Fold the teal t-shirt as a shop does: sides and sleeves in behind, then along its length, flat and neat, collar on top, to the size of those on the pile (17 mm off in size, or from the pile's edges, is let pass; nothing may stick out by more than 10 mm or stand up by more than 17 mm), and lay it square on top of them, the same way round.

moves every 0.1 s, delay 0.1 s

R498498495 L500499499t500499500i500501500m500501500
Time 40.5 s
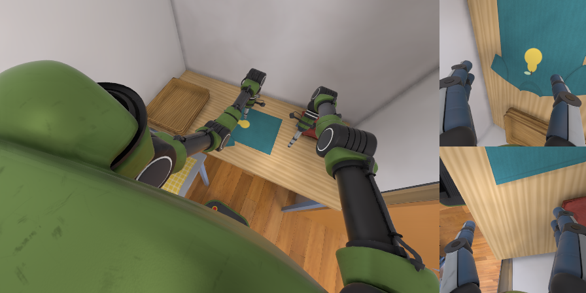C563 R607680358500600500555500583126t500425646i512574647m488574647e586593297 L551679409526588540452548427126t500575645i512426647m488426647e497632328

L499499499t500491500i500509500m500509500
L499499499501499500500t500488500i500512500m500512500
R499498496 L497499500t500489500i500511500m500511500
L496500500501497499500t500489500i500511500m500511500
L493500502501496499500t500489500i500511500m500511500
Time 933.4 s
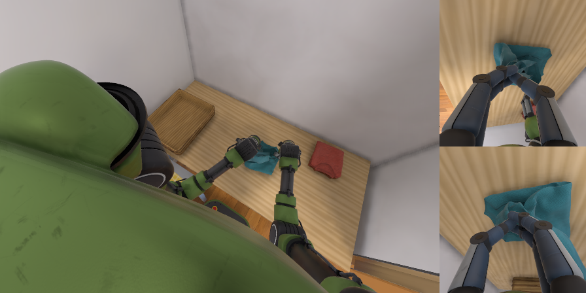C563 R590709343498599515438511423000t500498644i512500646m488500646e560654237 L548690338520597511547480586000t500502645i512500646m488495647e456657272

R492487486502500499500
R493487486502500499500
R493488487
R495491491501500499500
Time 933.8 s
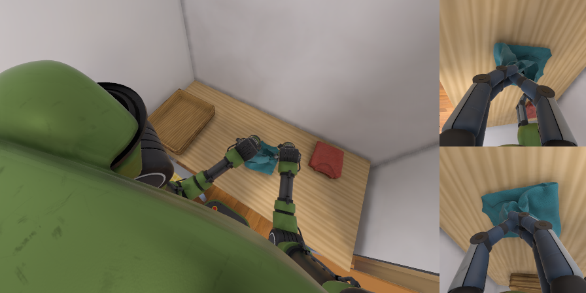C563 R588705338499598518438514423000t500498644i512500646m488500646e558656231 L548690338520597511547480586000t500502645i512500646m488495647e456657272

R496494494
hold
hold
Rt500497501i500504500m500504500
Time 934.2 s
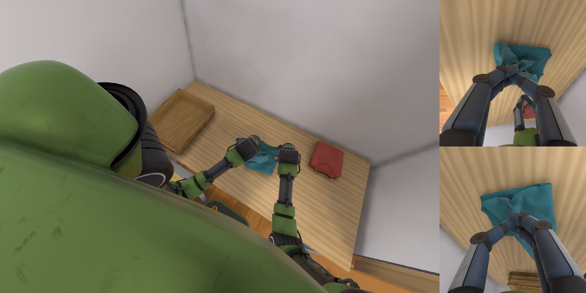C563 R587703336500598519438514423000t500498644i512500646m488500646e557656228 L548690338520597511547480586000t500502645i512500646m488495647e456657272

hold
Rm500503500
Rt500508496i500494497m500494497
Rt500507497m500494497
Rt500502499i500497499m500498499
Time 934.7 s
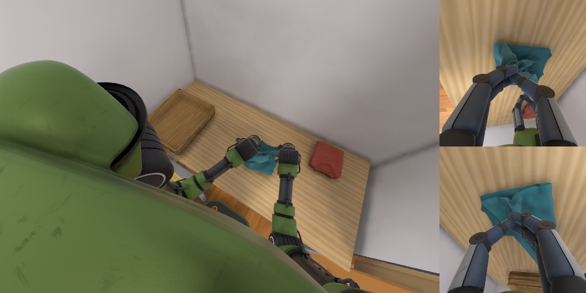C563 R587703336500598519438514423000t500497644i512503646m488503646e557656228 L548690338520597511547480586000t500502645i512500646m488495647e456657272

Rt500500501i500499500m500499500
Rm500499500
Rt500499500i500499500m500499500
Rt500499500i500500499m500501500
hold
Rm500500499
Rt500501499i500499499m500499499
Rm500498499
Rt500501499i500498499
Rt500499500i500499500m500500499
Rt500490501i500509501m500509501 L499499498
R499499498t500483501i500518501m500514500 L497500496
R499498497t500479501i500522501m500520501 L495501494
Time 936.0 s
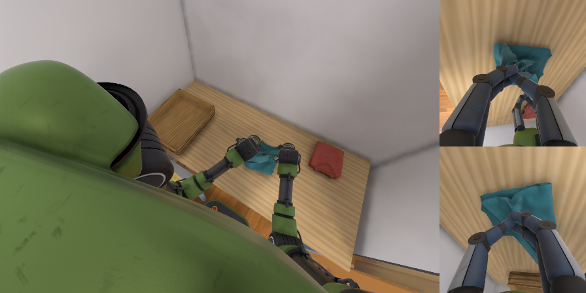C563 R587703336500598519438514423000t500494644i512505646m488505646e557656228 L548690338520597511547480586000t500502645i512500646m488495647e456657272

R499497495t500483500i500517500m500518500 L492503490
R499496494t500490500 L488505486
R498495492 L485506482
R498494490499500500500 L483506479
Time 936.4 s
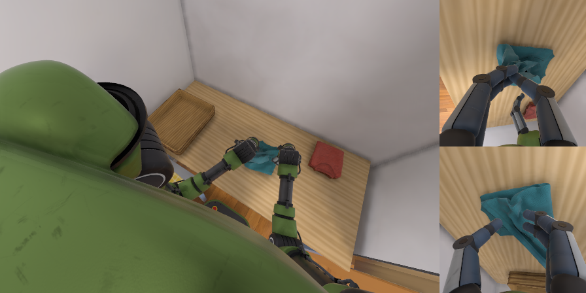C563 R586702335500598519438515423036t500473645i512526647m488526646e557656227 L545691335520597511547480586000t500502645i512500646m488495647e453657270

R498494490 L482507477
R498494490 L481508477500501499500
R498494490 L481509477
R498494490500500501500 L482510478
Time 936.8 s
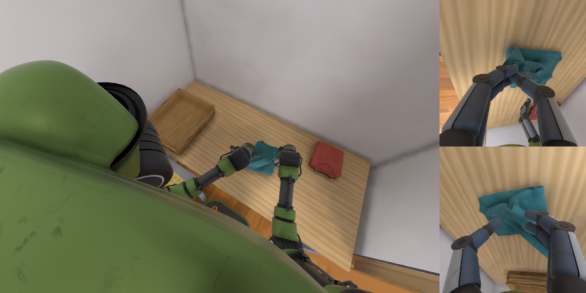C563 R586700332500598518438514423039t500471645i512528647m488528646e556657225 L539694328520597511547480586000t500502645i512500646m488495647e444655266

R499495490499500501500 L483512478500500500500
R500495490 L483514479
R500495490499500501500 L484516480
R500495490499500501500 L484517481
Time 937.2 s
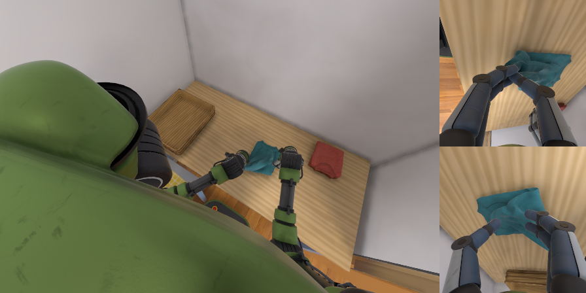C563 R586699329499599517438513423039t500471645i512528647m488528646e556657222 L533698321521597511547480586000t500502645i512500646m488495647e435652263

R500495490 L484518481
R500496490498500501500 L484518481
R500496489 L484519482
R500496489 L485520482
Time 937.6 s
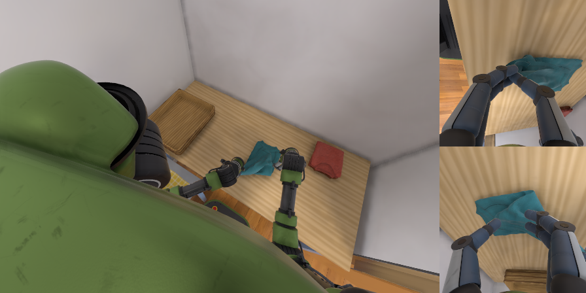C563 R586697326498599516438511423039t500471645i512528647m488528646e556657220 L528704315521597511547480586000t500502645i512500646m488495647e427649262

R501496488499500500500 L486521483
R501496488499500501500 L487522484
R501497487 L488522486
R500497487 L489522487
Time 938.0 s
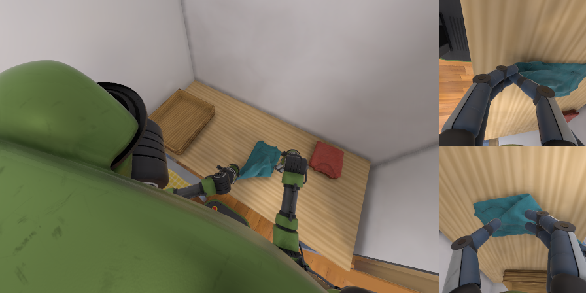C563 R586696322497599514438510423039t500471645i512528647m488528646e555657218 L523711309521597511547480586000t500502645i512500646m488495647e421647264

R500497488499500500500 L491519488
R500498491 L492515490
R501498494 L494511493
R500499496 L496507496
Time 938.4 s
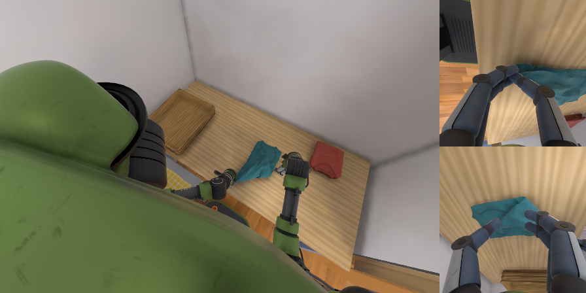C563 R586695318497599513437508422039t500471645i512528647m488528646e554657215 L519719305521597511547480586000t500502645i512500646m488495647e418645267

R500499497
L499501498
hold
R500500499 L500500499
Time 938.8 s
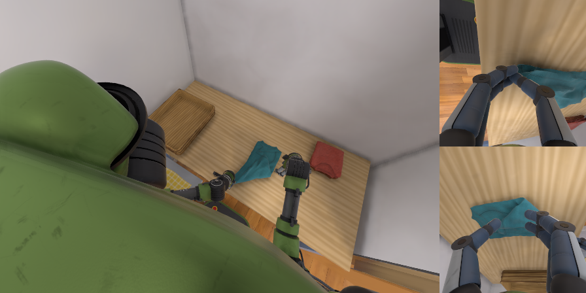C563 R586695317497599513437508422039t500471645i512528647m488528646e554657215 L519720304521597511547480586000t500502645i512500646m488495647e417645267

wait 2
R499500500
R499500501
R497501504
R495503507
R492505511499499500500
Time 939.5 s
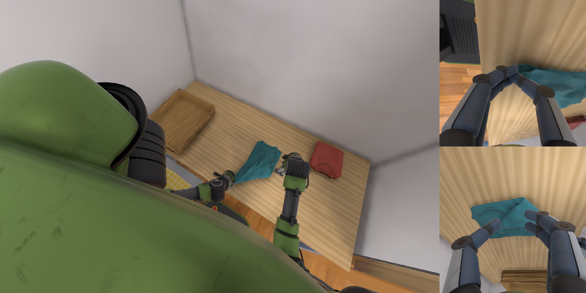C563 R586695318497599513437508422039t500471645i512528647m488528646e554657215 L519720304521597511547480586000t500502645i512500646m488495647e418645267

R491507515
R489509520
R487510522499499501500
R486510523
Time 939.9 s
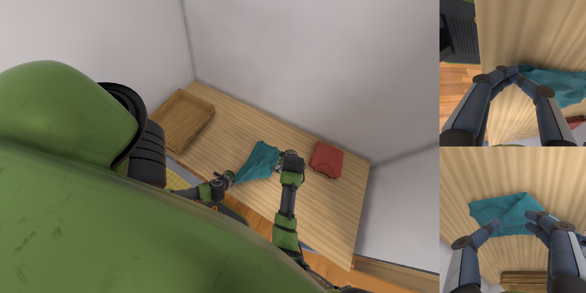C563 R583698323496599512438507422039t500471645i512528647m488528646e555657219 L519720304521597511547480586000t500502645i512500646m488495647e418645267

R486510522499499500500
R486510522499499500500
R486510522
R487510522
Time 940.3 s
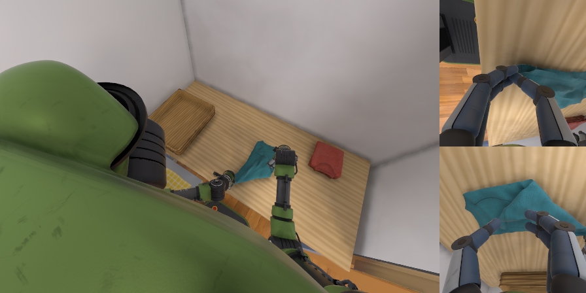C563 R578702331496599510439506421039t500471645i512528647m488528646e556656227 L519720304521597511547480586000t500502645i512500646m488495647e418645267

R487510522499499500500
R487512521499498500500
R487513520499498500500
R487516518498498501500
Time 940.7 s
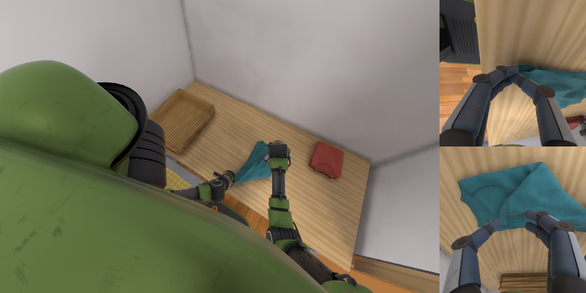C563 R574706339496600509440505420039t500471645i512528647m488528646e556655234 L519720304521597511547480586000t500502645i512500646m488495647e418645267

R487518516498498501500
R488520515498497501500
R489521513498497501500
R491522511498497501500
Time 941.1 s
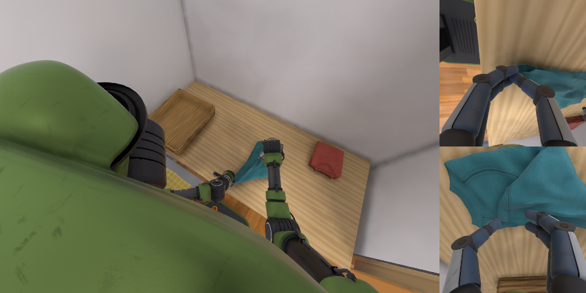C563 R569712346495600506442502418039t500471645i512528647m488528646e556653242 L519721304521597511547480586000t500502645i512500646m488495647e418645267

R493523508
R496524504
R498523502
R499519500
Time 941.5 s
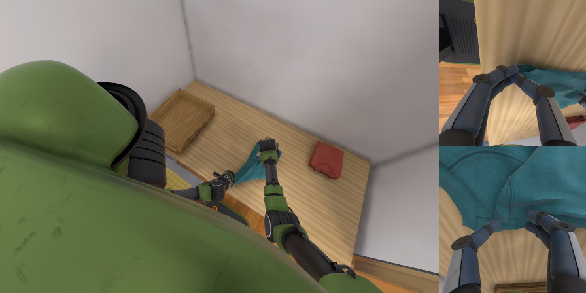C563 R567720349494600504444499417039t500471645i512528647m488528646e556651247 L519720304521597511547480586000t500502645i512500646m488495647e418645267

R500514499
R500509499
R500505499
hold
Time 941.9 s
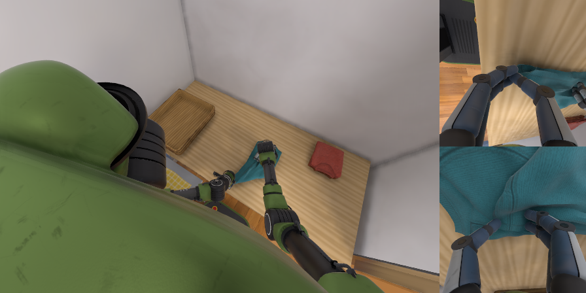C563 R566726349494600504444500417039t500471645i512528647m488528646e556651248 L519720304521597511547480586000t500502645i512500646m488495647e417645267

hold
hold
R501501499500500499500t500504500i500495500m500496500
hold
Rt500504500m500496500
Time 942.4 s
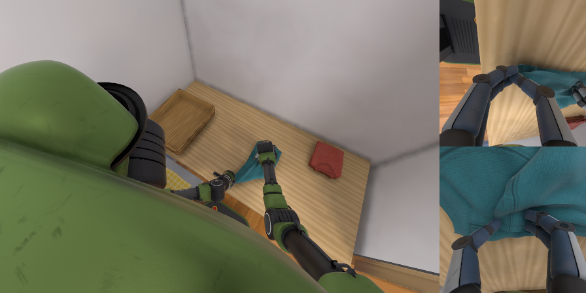C563 R567727349494600504444500417036t500473645i512526646m488526646e556651249 L519721304521597511547480586000t500502645i512500646m488495647e418645267

Rt500504500i500495500m500496500
Rt500504500i500495500m500496500
Rt500504500i500495500m500496500
Rt500504500i500495500m500496500
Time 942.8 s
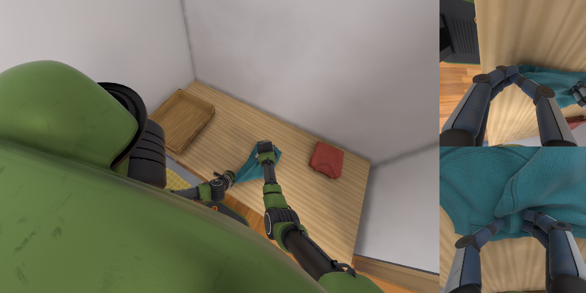C563 R567727349494600504444500417028t500477645i512523647m488522646e556651249 L519721304521597511547480586000t500502645i512500646m488495647e418645267

Rt500504500i500495500m500496500
Rt500504500i500494500m500495500
Rt500504500m500495500
Rt500505500i500494499m500495500
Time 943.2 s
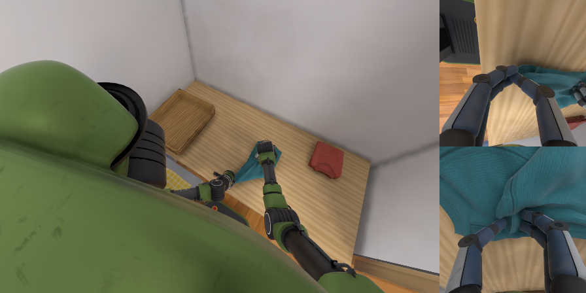C563 R567727350494600504444500417020t500482645i512520647m488518646e556651249 L519721304521597511547480586000t500502645i512500646m488495647e418645267

Ri500494499m500495500
Rt500505500i500494499m500495500
Rt500505500i500494500m500495500
Rt500505500m500495500
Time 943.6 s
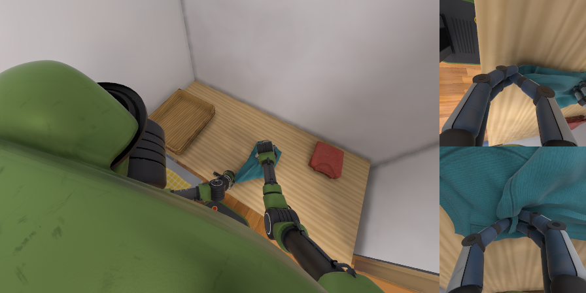C563 R567727350494600504444500417011t500486646i512516647m488512647e556651249 L519721304521597511547480586000t500502645i512500646m488495647e418645267

Rt500505500i500495500m500495500
Rt500505500i500494500m500494500
Rt500506500i500493500m500494500
Rt500506499i500497499m500494499
